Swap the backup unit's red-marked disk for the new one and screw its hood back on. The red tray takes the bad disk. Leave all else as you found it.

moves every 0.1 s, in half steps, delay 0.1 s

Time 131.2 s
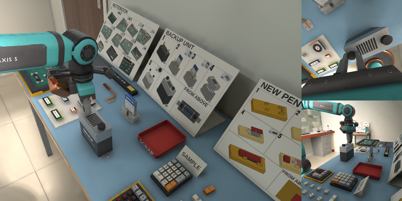C538 R455632397500600500540500408023

R499498499500632500500
R499498499500646500500
R499498499500650500500
R499498499500652500500
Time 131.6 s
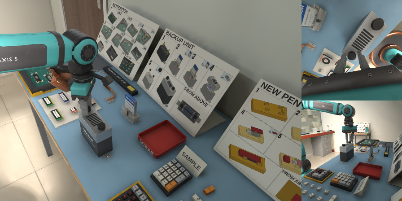C538 R455632397500600500484500401034

R499498499500652500500
R499498499500652500500
R499498499501652499500
R499498499501652499500
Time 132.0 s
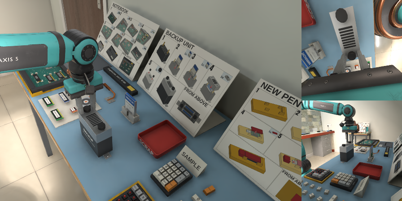C538 R455632397500600500411499455034

R497498497501652499500
R499498499500652500500
R499498499500652500500
R499498499500652500500
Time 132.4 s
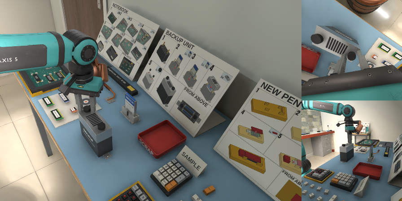C538 R455632397500600500407500536034

R499496499500652500500
R499496499499652499500
R499498499499652499500
R499498499499652499500
